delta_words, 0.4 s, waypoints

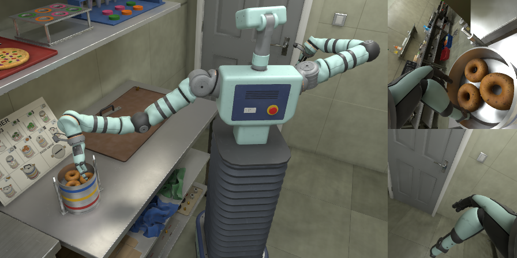R 629 715 1700, -28 94 19, 56 0 83, 81, tips 13 -10 103, 18 89 104, 3 90 105. L -394 867 923, 19 98 7, -33 0 94, 45, tips 13 0 105, 12 -78 105, 5 -36 62. Base. Camera 1884, 2 57 82, 100 -4 0

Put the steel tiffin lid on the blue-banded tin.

R right 0 ccw 1 L right 1 up 17 tipaway 0 open 1t500499500i500500500m500500500 B500500500
